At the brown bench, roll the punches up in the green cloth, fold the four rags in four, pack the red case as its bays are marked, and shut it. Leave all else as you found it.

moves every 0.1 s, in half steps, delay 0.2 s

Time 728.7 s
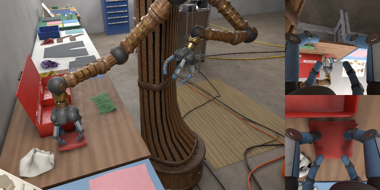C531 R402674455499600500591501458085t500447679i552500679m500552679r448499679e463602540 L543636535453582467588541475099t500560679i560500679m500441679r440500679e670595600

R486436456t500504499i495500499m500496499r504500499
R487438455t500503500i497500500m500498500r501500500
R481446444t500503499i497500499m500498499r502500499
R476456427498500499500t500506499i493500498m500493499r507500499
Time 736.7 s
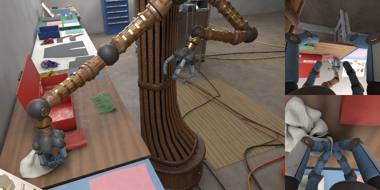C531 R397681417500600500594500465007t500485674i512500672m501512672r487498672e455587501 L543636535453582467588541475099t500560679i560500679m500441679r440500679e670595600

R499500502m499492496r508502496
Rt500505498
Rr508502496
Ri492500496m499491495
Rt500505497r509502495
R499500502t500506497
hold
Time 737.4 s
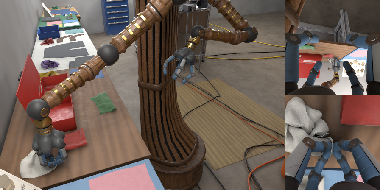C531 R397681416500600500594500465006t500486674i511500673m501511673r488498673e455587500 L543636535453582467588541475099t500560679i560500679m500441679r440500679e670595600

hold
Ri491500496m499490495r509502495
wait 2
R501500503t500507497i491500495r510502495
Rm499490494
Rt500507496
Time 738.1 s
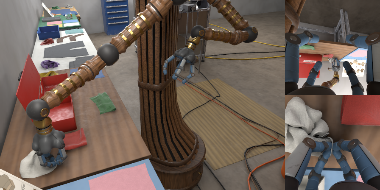C531 R396681416500600500594500465005t500486675i511500673m501511674r488498674e455586500 L543636535453582467588541475099t500560679i560500679m500441679r440500679e670595600

Rt500507496i490499495m499489494r511502494
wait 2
R502486501i489500494m499488493
R502474501t500508496
R504468501
R504468501
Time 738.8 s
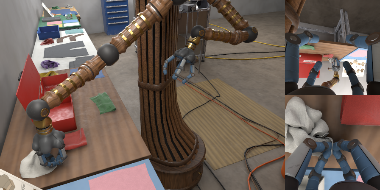C531 R396681416500600500594500465005t500487676i511500674m501511674r489498674e455586500 L543636535453582467588541475099t500560679i560500679m500441679r440500679e670595600

R504468501r512503493e499500504
R504468501t500508495m499487493
R506470502i488499493
R504470501
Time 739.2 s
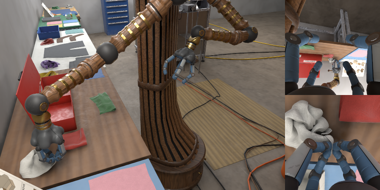C531 R397674416500600500594500465004t500487676i511501674m501511674r489497674e453586503 L543636535453582467588541475099t500560679i560500679m500441679r440500679e670595600

R503482503
R502492501
hold
hold
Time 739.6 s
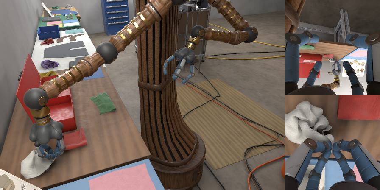C531 R398668416500600500594500465004t500487676i511501674m501511675r489497674e452586505 L543636535453582467588541475099t500560679i560500679m500441679r440500679e670596600

R497476501499500504500
R494452500497500507500
R492444499495502509500
R492446499495502507500
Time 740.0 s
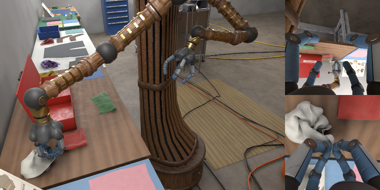C531 R397667416499600500594501465004t500487676i511501674m501511675r489497674e452586505 L543636535453582467588541475099t500560679i560500679m500441679r440500679e670596600

R491446496497502507500e493490506
R491444496497502507500e494492504
R493446495497500507500
R493446497496500509500
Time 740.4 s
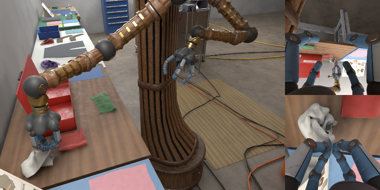C531 R395655415492600497593506464004t500487676i511501674m501511675r489497674e450584509 L543636535453582467588541475099t500560679i560500679m500441679r440500679e670595600

R490444498496502509500
R492446499495502507500
R493446497495502507500
R493446497496502509500e493488502
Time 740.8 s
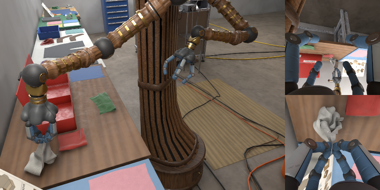C531 R393643414486599494592511463004t500487676i511501674m501511675r489497674e448582512 L543636535453582467588541475099t500560679i560500679m500441679r440500679e670596600

R498442499496500509500e494492504
R503440503496500509500e494492511
R502438505496502511500e493490512
R503438503494502511500e494490511
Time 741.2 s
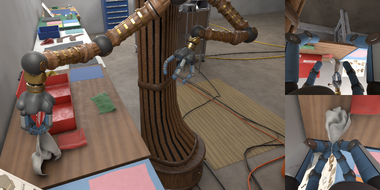C531 R392631413479597491591516462004t500487676i511501674m501511675r489497674e446580514 L543636535453582467588540475099t500560679i560500679m500441679r440500679e670595600

R505438504496500511500e493490508
R505438504496500511500
R503440503496500511500
R503438503496502511500
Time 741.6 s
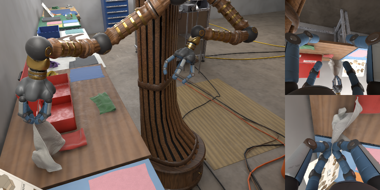C531 R392618413471595488589522460004t500487676i511501674m501511675r489497674e445578517 L543636535453582467588541475099t500560679i560500679m500441679r440500679e670595600

R505438504496502511500
R505438504496500511500
R503440503494500511500e494488500
R509442505495500509500
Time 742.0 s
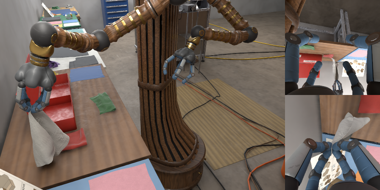C531 R393604413463591485586529459004t500487676i511501674m501511675r489498674e442574520 L543636535453582467588541475099t500560679i560500679m500441679r440500679e670595600

R529452509496500509500
R551462513496500509500
R562470517496500509500
R562470517497502507500
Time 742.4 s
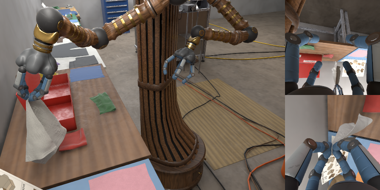C531 R395592414456588482584534458004t500487676i511501674m501511675r489498674e441572522 L543636535453582467588540475099t500560679i560500679m500441679r440500679e670595600

R560470516497502507500e506512500
R562472517497500507500e507512498
R562484517498500506500e507512498
R562494517499500504500e509514499
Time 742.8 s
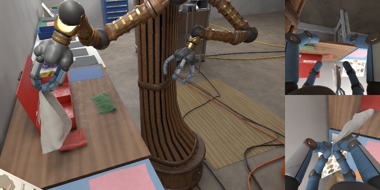C531 R408586417450584479581538456004t500487676i511501675m501511675r490498674e442575524 L543636535453582467588541475099t500560679i560500679m500441679r440500679e670595600

R561500519500500504500e510516497
R561500519
R562500517499500502500e503506499
R562500517499500504500e486478508
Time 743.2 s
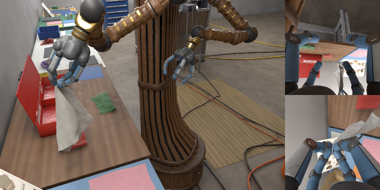C531 R422583420446581478580541456004t500487675i511501675m501511675r490498674e444578525 L543636535453582467588541475099t500560679i560500679m500441679r440500679e670595600

R561500519499500504500e474454514
R555498518499500502500e471446510
R534498513500500500500e482464504
R511500506
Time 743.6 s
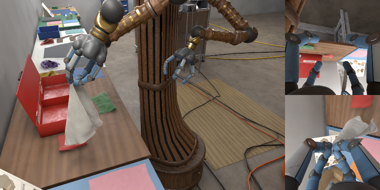C531 R435584424443579477578543455004t500488675i511501675m501511675r490498674e442574527 L543636535453582467588541475099t500560679i560500679m500441679r440500679e670595600

hold
hold
hold
hold
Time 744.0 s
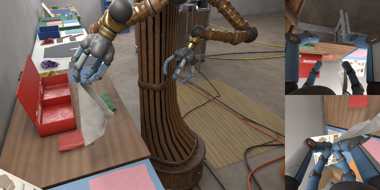C531 R440584425443579477578544455004t500488675i511501675m501511675r490498674e440570528 L543636535453582467588541475099t500560679i560500679m500441679r440500679e670595600

hold
hold
hold
hold
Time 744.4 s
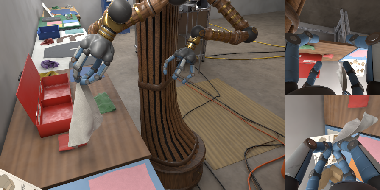C531 R440584425443579477578543455004t500488675i511501675m501511675r490498674e440570528 L543636535453582467588541475099t500560679i560500679m500441679r440500679e670595600

hold
hold
hold
hold
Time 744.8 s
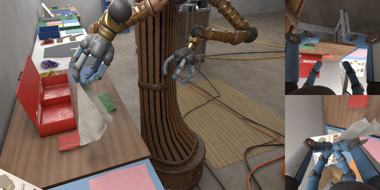C531 R440584425443579477578543455004t500488675i511501675m501511675r490498674e440570528 L543636535453582467588541475099t500560679i560500679m500441679r440500679e670595600

hold
hold
hold
hold
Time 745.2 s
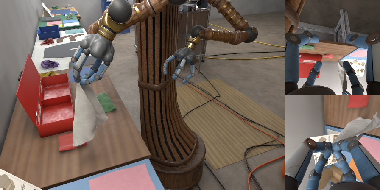C531 R440584425443579477578543455004t500488675i511501675m501511675r490498674e440570528 L543636535453582467588541475099t500560679i560500679m500441679r440500679e670595600

hold
hold
hold
hold
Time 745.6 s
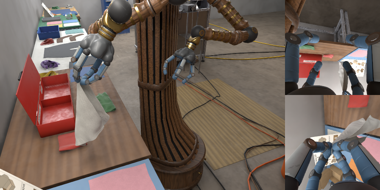C531 R440584425443579477578543455004t500488675i511501675m501511675r490498674e440570528 L543636535453582467588541475099t500560679i560500679m500441679r440500679e670595600

hold
hold
hold
hold
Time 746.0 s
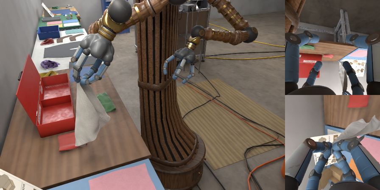C531 R440584425443579477578543455004t500488675i511501675m501511675r490498674e440570528 L543636535453582467588541475099t500560679i560500679m500441679r440500679e670595600

hold
hold
hold
hold
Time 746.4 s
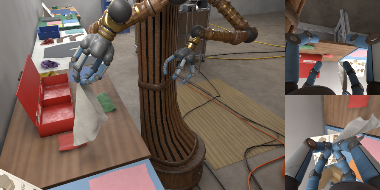C531 R440584425443579477578543455004t500488675i511501675m501511675r490498674e440570528 L543636535453582467588541475099t500560679i560500679m500441679r440500679e670595600

hold
hold
hold
hold
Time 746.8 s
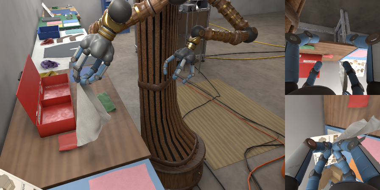C531 R440584425443579477578543455004t500488675i511501675m501511675r490498674e440570528 L543636535453582467588541475099t500560679i560500679m500441679r440500679e670595600

hold
hold
hold
hold
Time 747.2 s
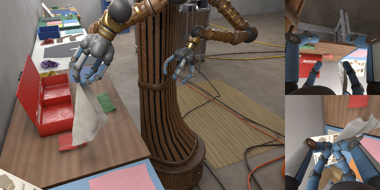C531 R440584425443579477578543455004t500488675i511501675m501511675r490498674e440570528 L543636535453582467588541475099t500560679i560500679m500441679r440500679e670595600

hold
hold
hold
hold
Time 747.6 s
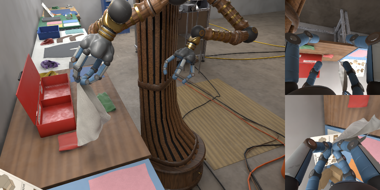C531 R440584425443579477578543455004t500488675i511501675m501511675r490498674e440570528 L543636535453582467588541475099t500560679i560500679m500441679r440500679e670595600

hold
hold
hold
hold
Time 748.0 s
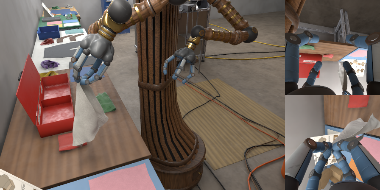C531 R440584425443579477578543455004t500488675i511501675m501511675r490498674e440570528 L543636535453582467588541475099t500560679i560500679m500441679r440500679e670595600

hold
hold
hold
hold
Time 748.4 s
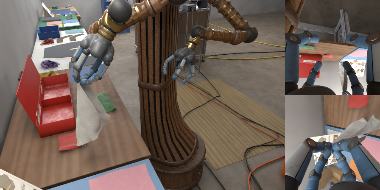C531 R440584425443579477578543455004t500488675i511501675m501511675r490498674e440570528 L543636535453582467588541475099t500560679i560500679m500441679r440500679e670595600

hold
hold
hold
hold
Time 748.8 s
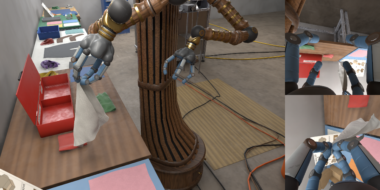C531 R440584425443579477578543455004t500488675i511501675m501511675r490498674e440570528 L543636535453582467588541475099t500560679i560500679m500441679r440500679e670595600

hold
hold
hold
hold
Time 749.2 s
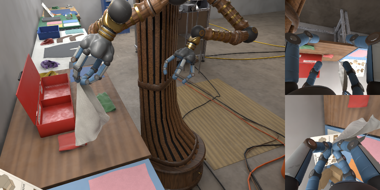C531 R440584425443579477578543455004t500488675i511501675m501511675r490498674e440570528 L543636535453582467588541475099t500560679i560500679m500441679r440500679e670595600

hold
hold
hold
hold
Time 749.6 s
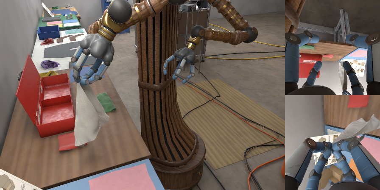C531 R440584425443579477578543455004t500488675i511501675m501511675r490498674e440570528 L543636535453582467588541475099t500560679i560500679m500441679r440500679e670595600

hold
hold
hold
hold
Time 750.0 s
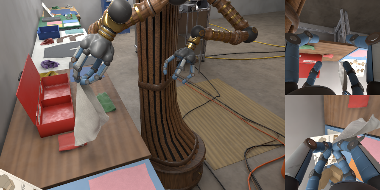C531 R440584425443579477578543455004t500488675i511501675m501511675r490498674e440570528 L543636535453582467588541475099t500560679i560500679m500441679r440500679e670595600

hold
hold
hold
hold
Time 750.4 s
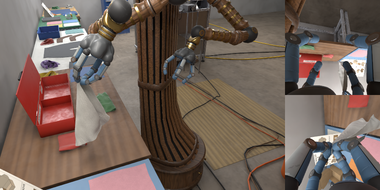C531 R440584425443579477578543455004t500488675i511501675m501511675r490498674e440570528 L543636535453582467588541475099t500560679i560500679m500441679r440500679e670595600

hold
hold
hold
hold
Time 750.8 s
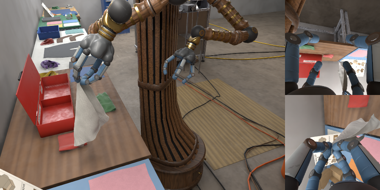C531 R440584425443579477578543455004t500488675i511501675m501511675r490498674e440570528 L543636535453582467588541475099t500560679i560500679m500441679r440500679e670595600

hold
hold
hold
hold
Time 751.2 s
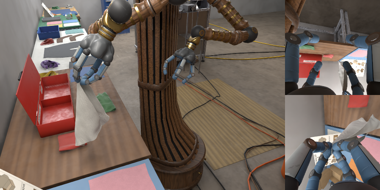C531 R440584425443579477578543455004t500488675i511501675m501511675r490498674e440570528 L543636535453582467588541475099t500560679i560500679m500441679r440500679e670595600

hold
hold
hold
hold
hold
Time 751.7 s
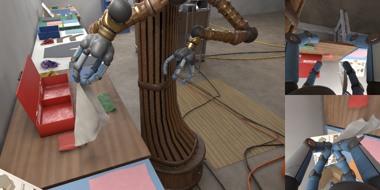C531 R440584425443579477578543455004t500488675i511501675m501511675r490498674e440570528 L543636535453582467588541475099t500560679i560500679m500441679r440500679e670595600

hold
R501500513493510497500e502502507 L487500495492508499500t500499500i499500500m500501500r501500500
R500502522487520495500e501504515 L474500488482514497500t500498500i498500500m500502500r502500500
R499504525485522494500e501504520 L469500486479518499500t500496499i495500499m500505499r505500499
R499506525484522492500e505510521 L471500485479518499500t500498500i498500500m500502500r502500500
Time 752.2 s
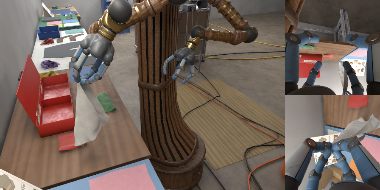C531 R440584425443579477578543454004t500488675i511501675m501511675r490498674e440570529 L543636534453581467588540474099t500560679i560500679m500441679r440500679e670595599

R500506523484522492500e505510521 L471500485477518498500t500497499i496500499m500504499r503500499
R502504524486522493500e504508518 L471500485477518500500t500494499i492500499m500508499r507500499
R502504524486522493500e504508518 L471500485477518500500t500499500i499500500m500502500r501500500
R500504523485522494500e506510519 L471500485478516500500t500497500i495500500m500505500r505500500
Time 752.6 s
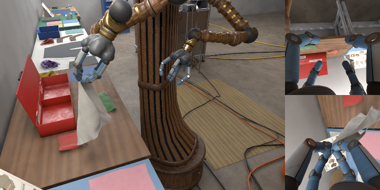C531 R440585431443579477569531435004t500487675i511501675m501511675r490498674e440572533 L536637530449576460583532455093t500557679i556500678m500444679r444500678e668595595

R500504523485522494500e505510521 L471500485479516499500t500501501i502500501m500497501r498500501
R502504524484522492500e508510520 L470500484477518498500t500499501i501500501m500499501r500500501
R499506525484522492500e507510522 L470500482477518500500
R499506525486522493500e508510520 L472502483478516500500i499500500m500501500
